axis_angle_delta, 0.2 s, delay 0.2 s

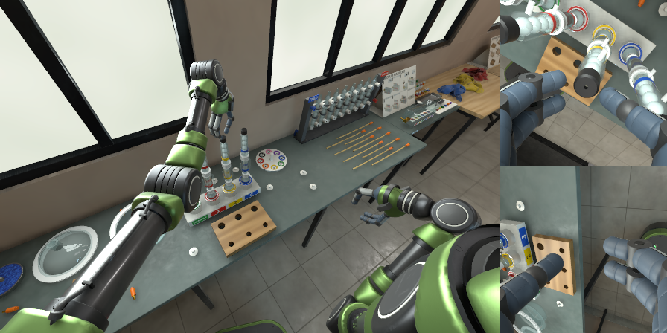R 388 -432 1108, 36 17 -92, -84 -37 -40, 34, tips 0 -26 145, 12 25 147, -12 25 146. L 746 -28 1198, -13 12 -98, 70 -69 -17, 28, tips 0 22 144, 12 -23 147, -12 -23 146. Base. Camera 113 -17 1691, 66 -12 -74, -18 -98 0

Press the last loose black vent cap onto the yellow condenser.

right position: 0.0 0.0 0.0; rotation: -1.00 0.02 0.01 0.1; thumb: 0.0 0.0 0.0; index: 0.0 0.0 0.0; middle: 0.0 0.0 0.0
left position: -5.9 4.4 1.4; rotation: -0.59 -0.48 -0.65 3.1; gripper: 3.4; thumb: 0.0 0.4 0.1; index: 0.0 -0.2 0.0; middle: 0.0 -0.2 0.0
base: 0.0 0.0 0.0
